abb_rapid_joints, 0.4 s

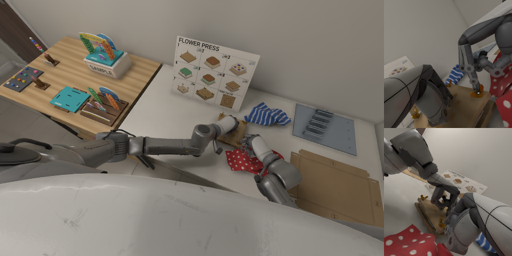R joints -17 32 -33 118 9 -20 13, 439 -168 50, 38 31 -87, 76 43 48, 0, tips 23 48 87, 18 58 136, 7 47 80, -11 43 72. L joints 27 20 -76 88 -37 -28 83, 513 -126 43, 31 -39 -87, -66 57 -49, 0, tips 23 -48 87, 18 -54 135, 7 -47 80, -11 -43 72. Torso joints 856. Base. Camera 114 12 736, 47 9 -88, 19 -98 0
T_ROB_R: MoveAbsJ [-17.0,32.2,-33.0,118.4,9.2,-19.8,12.9], vmax, fine, tool0;
T_ROB_R: g_MoveTo 0.0;
T_ROB_R: Set_thumb [22.5,47.8,86.5];
T_ROB_R: Set_index [17.6,57.6,136.0];
T_ROB_R: Set_middle [7.1,47.0,80.3];
T_ROB_R: Set_ring [-11.0,43.3,71.6];
T_ROB_L: MoveAbsJ [26.7,20.4,-75.6,87.7,-36.8,-28.4,82.7], vmax, fine, tool0;
T_ROB_L: g_MoveTo 0.0;
T_ROB_L: Set_thumb [22.5,-47.8,86.7];
T_ROB_L: Set_index [18.1,-54.2,135.2];
T_ROB_L: Set_middle [6.8,-47.0,80.3];
T_ROB_L: Set_ring [-10.9,-43.2,71.7];
Set_torso [856.0];
Set_base [0.0,0.0,0.0];

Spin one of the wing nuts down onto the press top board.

T_ROB_R: MoveAbsJ [-17.5,31.9,-33.2,118.7,8.9,-19.9,12.8], vmax, fine, tool0;
T_ROB_R: Set_thumb [22.3,48.3,87.2];
T_ROB_R: Set_index [19.9,45.7,131.3];
T_ROB_R: Set_ring [-11.1,43.3,71.5];
T_ROB_L: MoveAbsJ [26.6,20.0,-75.5,86.3,-37.0,-27.9,82.8], vmax, fine, tool0;
T_ROB_L: Set_thumb [22.6,-48.3,86.9];
T_ROB_L: Set_index [17.1,-59.5,136.3];
T_ROB_L: Set_middle [6.8,-47.2,80.4];
T_ROB_L: Set_ring [-10.8,-43.2,71.6];
Set_base [0.0,-0.1,0.0];
